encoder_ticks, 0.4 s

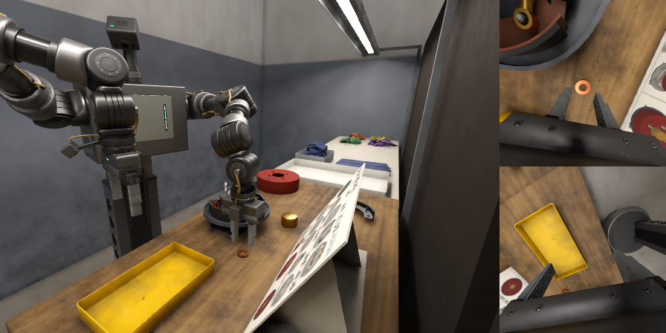R joints 118 29 -115 116 -69 18 85, 478 -206 190, 0 0 -100, -100 0 0, 110. L joints 96 -8 -124 54 -64 24 79, 622 37 48, 0 0 -100, 97 23 0, 42. Torso joints 751. Base. Camera 1037 -368 425, -67 69 -27, 71 70 2
3396,2373,740,3366,1257,2249,3014,110,3138,1961,636,2662,1322,2326,2947,42,751,0,0,2048

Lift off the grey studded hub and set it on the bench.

3396,2371,740,3366,1257,2250,3015,110,3255,2016,703,2779,1248,2356,2928,42,751,0,0,2048
